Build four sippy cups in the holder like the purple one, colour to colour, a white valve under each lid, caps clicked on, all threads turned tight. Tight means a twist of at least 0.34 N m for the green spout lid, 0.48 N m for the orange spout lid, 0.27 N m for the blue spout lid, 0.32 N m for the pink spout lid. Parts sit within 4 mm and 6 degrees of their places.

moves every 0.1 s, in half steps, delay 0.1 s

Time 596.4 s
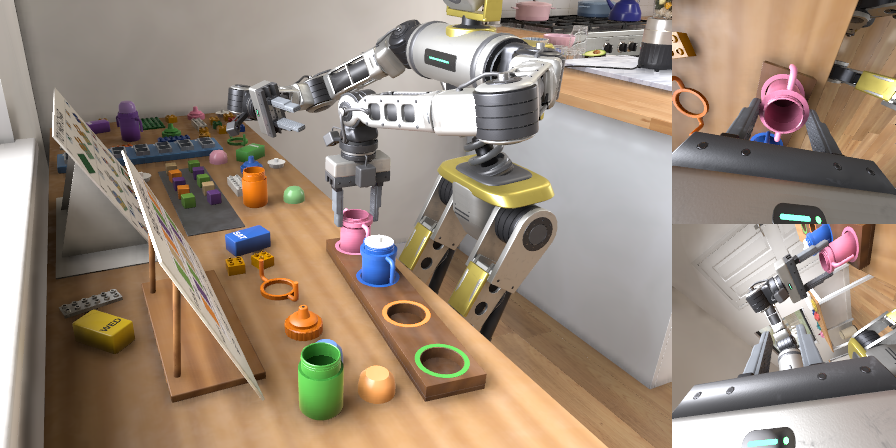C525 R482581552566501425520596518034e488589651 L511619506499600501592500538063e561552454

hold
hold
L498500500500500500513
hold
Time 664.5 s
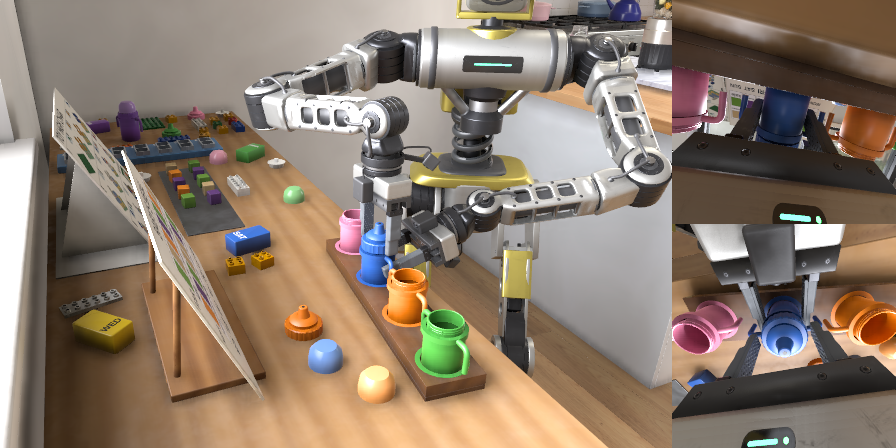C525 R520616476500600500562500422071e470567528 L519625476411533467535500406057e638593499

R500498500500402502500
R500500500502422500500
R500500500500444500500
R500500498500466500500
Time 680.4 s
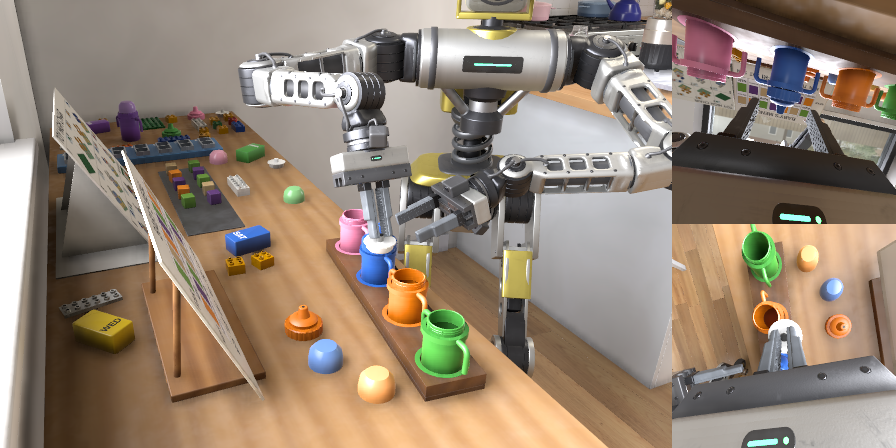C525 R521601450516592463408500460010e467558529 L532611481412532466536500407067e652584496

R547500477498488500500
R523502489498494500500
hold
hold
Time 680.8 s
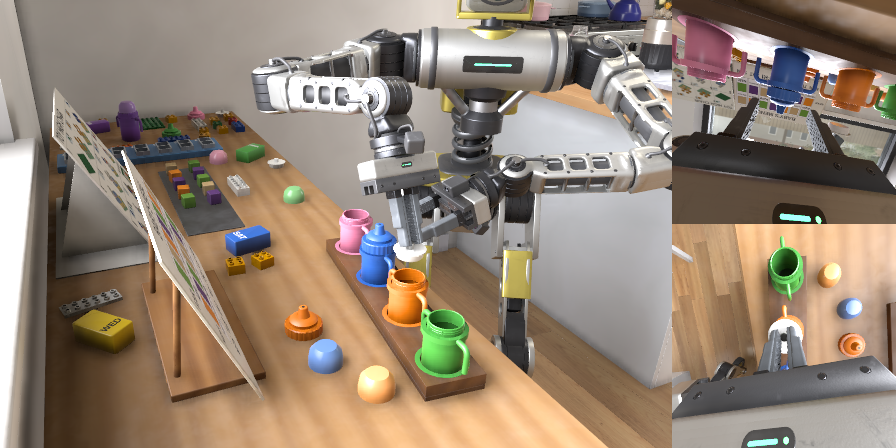C525 R530601446519591464412500453010e474558521 L532610481412532466536500407067e652584496

hold
hold
R500518502
R500536502
R500542502
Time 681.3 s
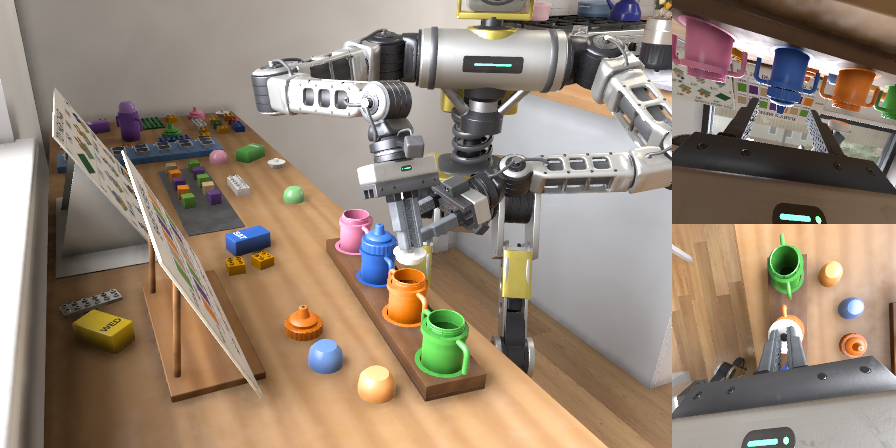C525 R530604446519591464412500453010e474559521 L532610481412532466536500407067e653584496

R500536500
R500530500
R500522500
R500512502
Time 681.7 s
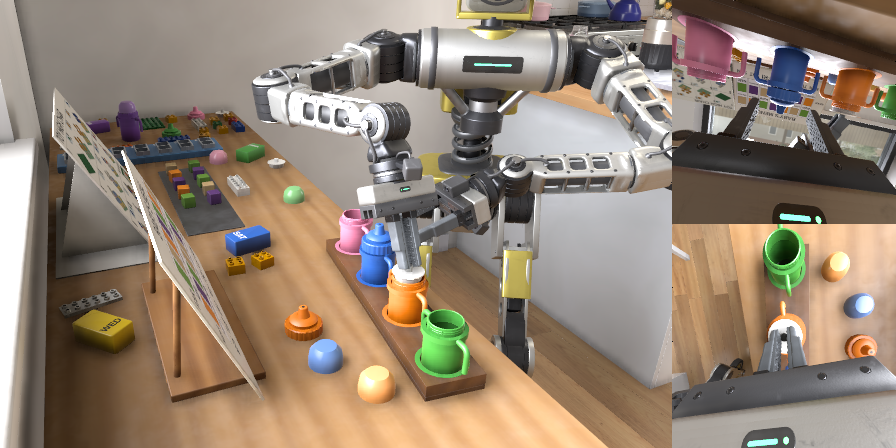C525 R530612446519591464412500453010e474563522 L532610481412532466536500407067e653584496

R500504500500500500516
hold
hold
hold
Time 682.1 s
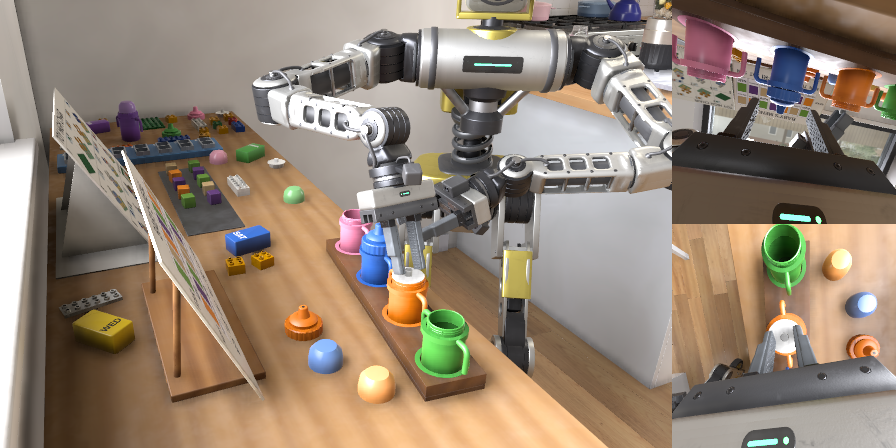C525 R530612446519591464412500453026e474564522 L532610481412532466536500407067e653584496

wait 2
R497480508500500500540
R486462514502502500540
R459460514510512501540
R433472509519522504524
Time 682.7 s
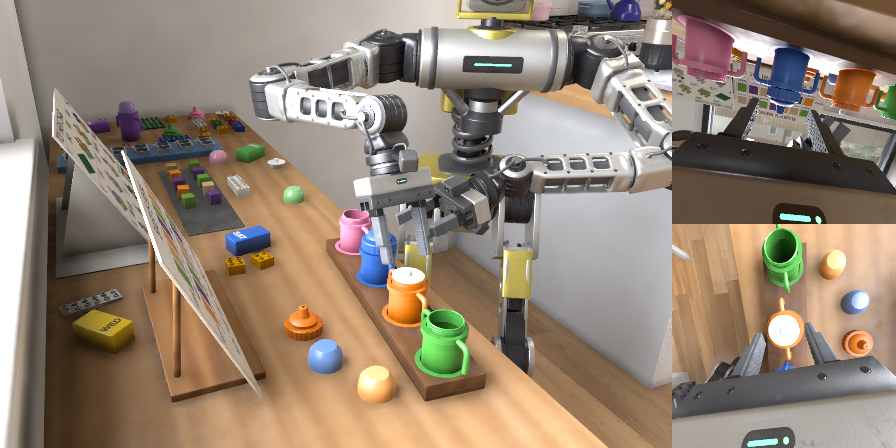C525 R528607448518592465411500454066e473562523 L532610481412532466536500407067e653584496

R417496497523528507500e496482503
R410524490527532506500e507488491
R412540488529534506500
R414546487527534506500
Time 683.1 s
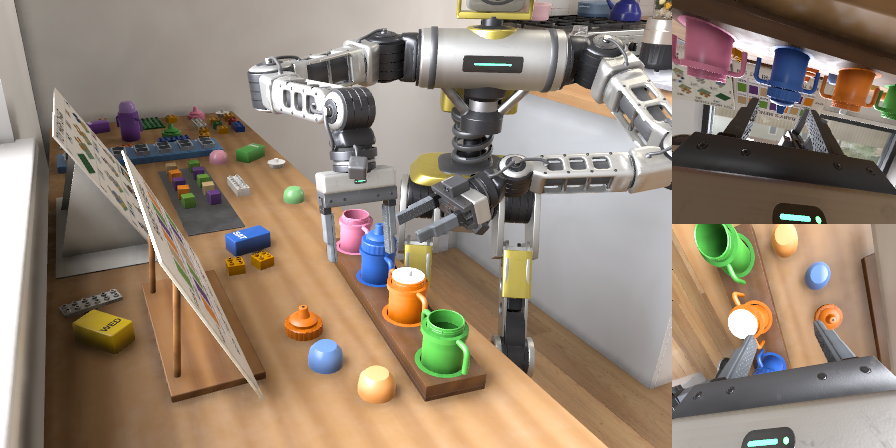C525 R509608447508598480403503476080e472558523 L532610481412532466536500407067e653584496

R420548489523530507500
R428548491521526507500
R447536493517520506500
R465524495511514505500
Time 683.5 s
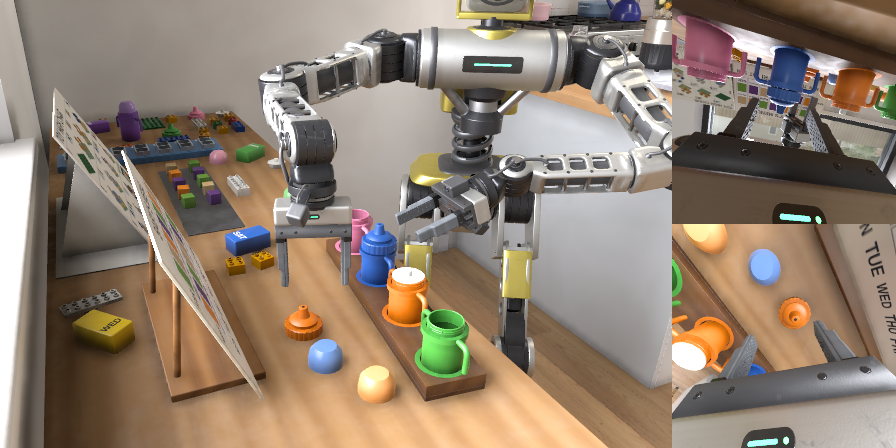C525 R491619445501600498400501499080e479561517 L532610481412532466536500407067e652584496

R482512498504508501500
hold
hold
hold
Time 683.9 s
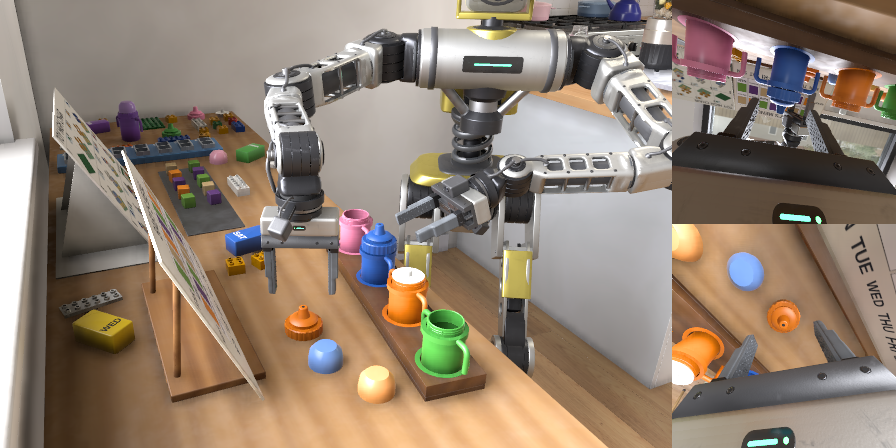C525 R489620445501600500400501503080e480562516 L532610481412532466536500407067e652584496

hold
R500522498500500502500
R500544498
R500558498
R500560500
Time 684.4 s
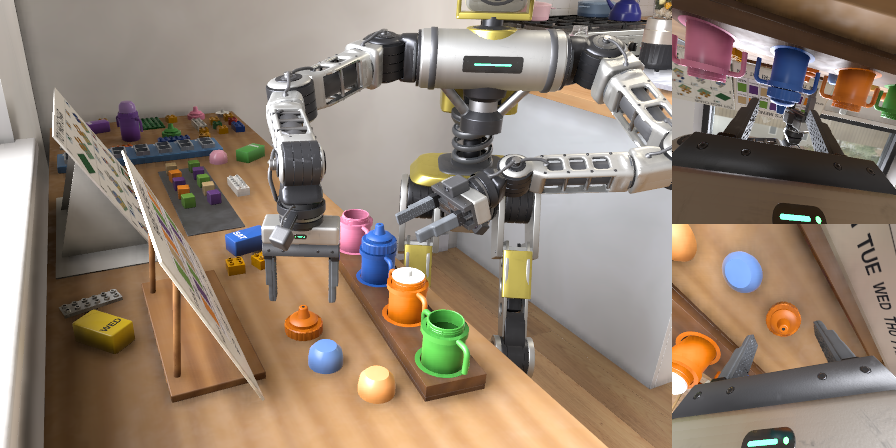C525 R489625445500600501400500503080e481564516 L532610481412532466536500407067e653584496

R500552500
R500536500
R500518500
hold
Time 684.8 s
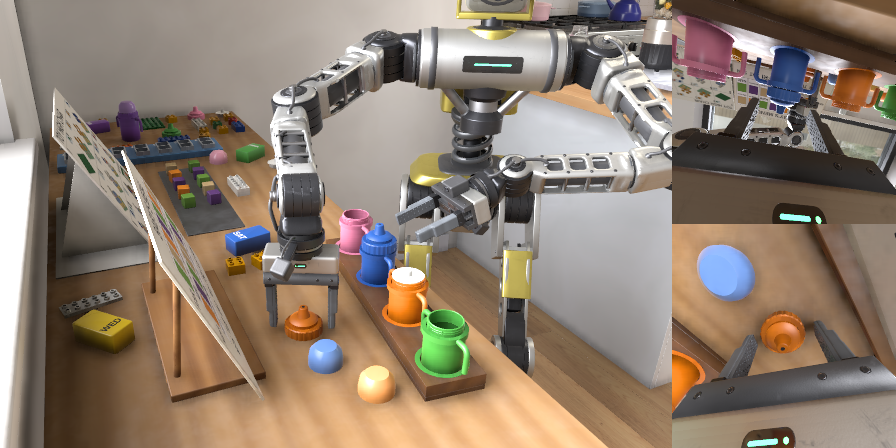C525 R489636445500600501400500503080e484569515 L532610481412532466536500407067e653584496

hold
R500500500500500500471
hold
hold
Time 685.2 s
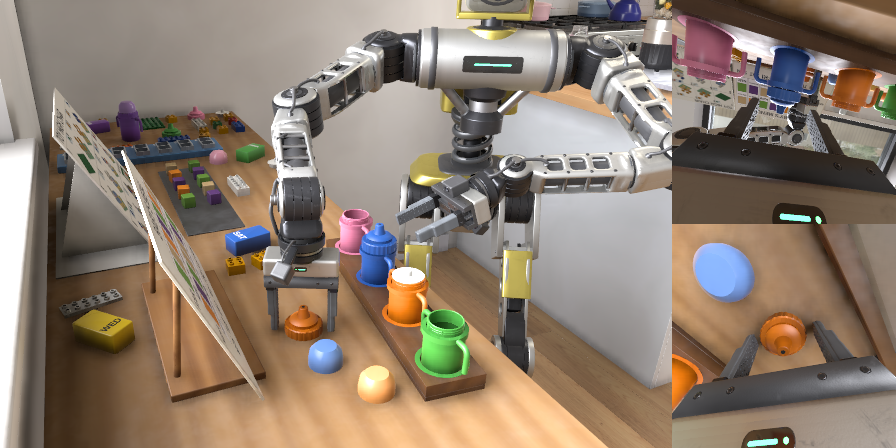C525 R489637445500600500400500503059e484569515 L532610481412532466536500407067e653584496

hold
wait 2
R500476500e494482499 L508496481
R500450500 L517494459
R502426500500498500500 L524492440
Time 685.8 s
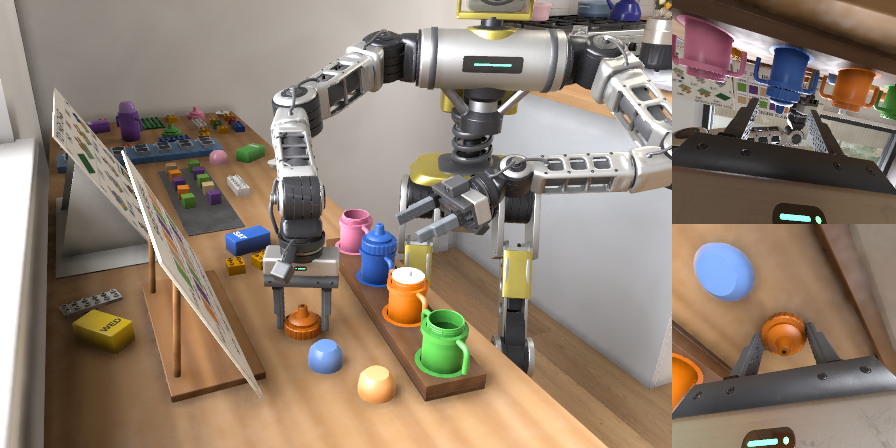C525 R489635445500600501400500503059e483568515 L533610479412532466536500407067e653583496

R508412499500496500500 L531496427500502500500
R530410498500486500500 L534504421
R555420501502472500500 L533514419
R575438500502460500500 L523532430
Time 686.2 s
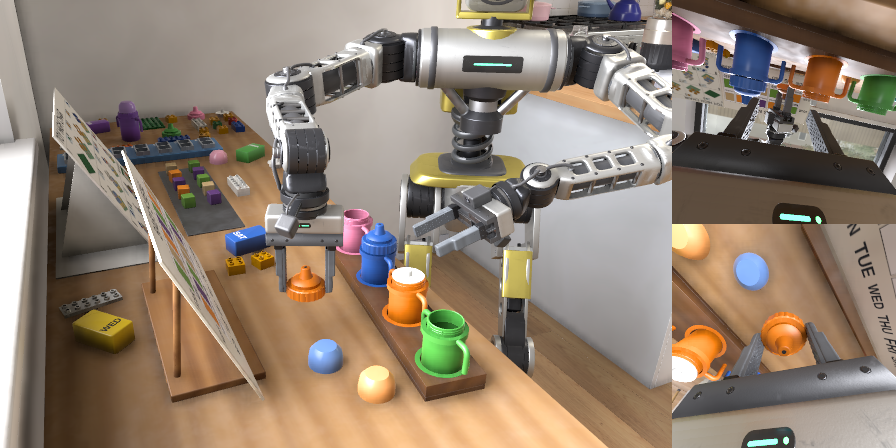C525 R492617444500600500400500498059e481560516 L539609464411532467535500406067e657575494

R587452498500454500500e524476481 L511546446
R595464499500452500500e531476476 L500548472
R597472499500450500500 L494536489
R595480499500450500500 L497520496
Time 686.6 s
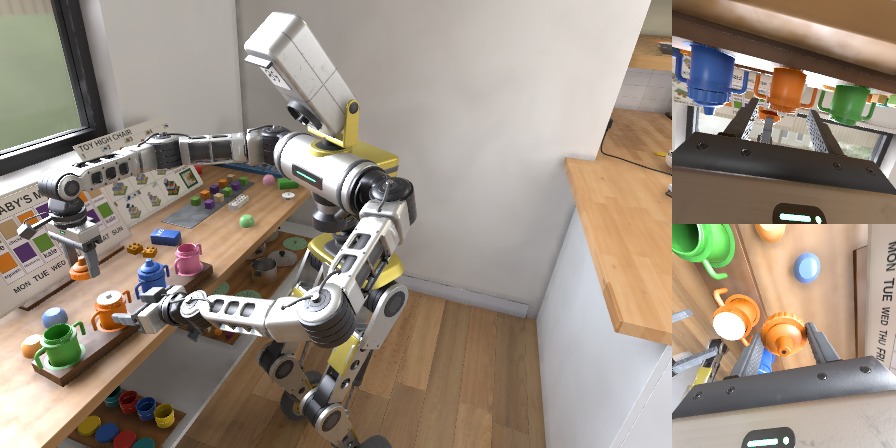C528 R360648461500600501408499540059e390597526 L388660444414532539459500409067e499620395

R563486435501454498500
R549490450501464498500
R533494467500476500500
R517498485498488499500
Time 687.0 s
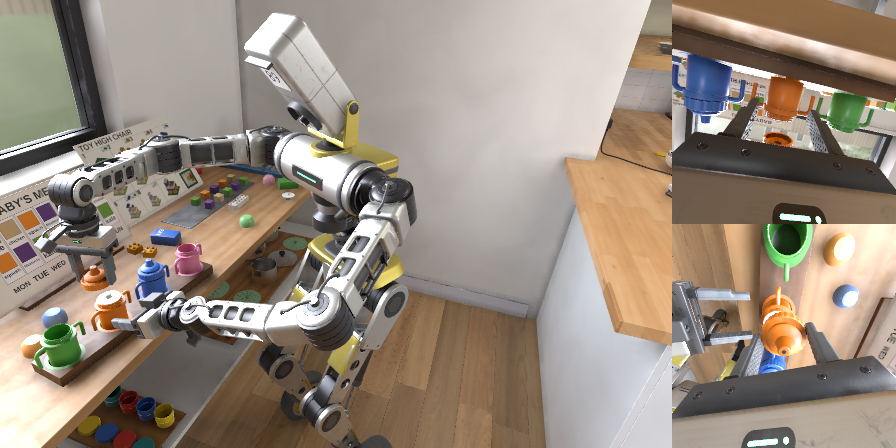C528 R374644447500600502400500505059e393596515 L388663444413532538460500409067e498622396

hold
R500502500500500500500
hold
hold
hold
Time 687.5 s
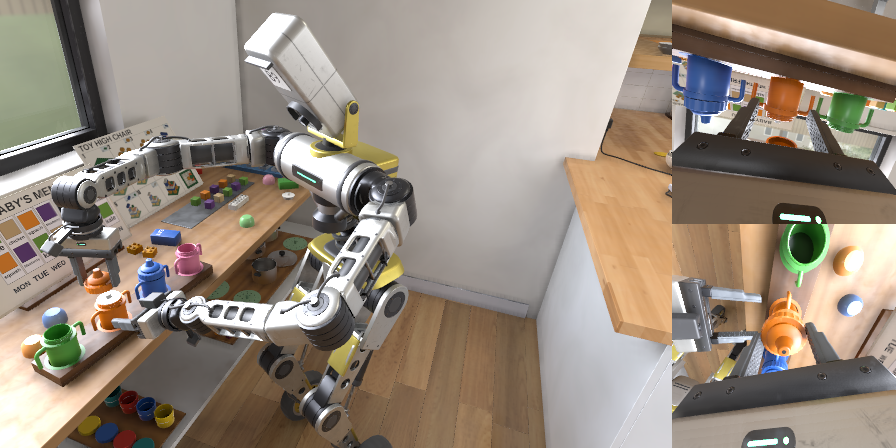C528 R376644445500600501400500502059e393596514 L388663444413532538460500408067e498622396

R499514507 L481506508
R499530514 L464512517
R498542519 L456516521
R501544518 L458516518
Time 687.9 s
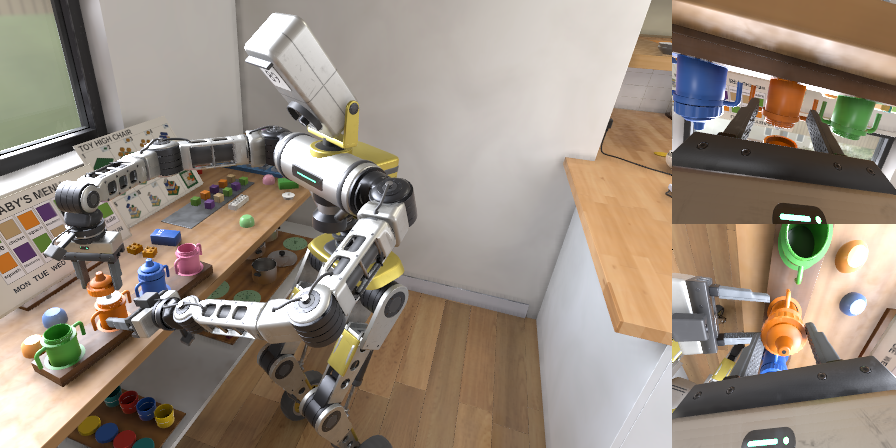C528 R376650448500600501400500502059e392599517 L381665447414532538460500409067e492623401

R500536513 L464514517
R499528504 L469512514
R500520500 L482506506
R500516500 L496502502
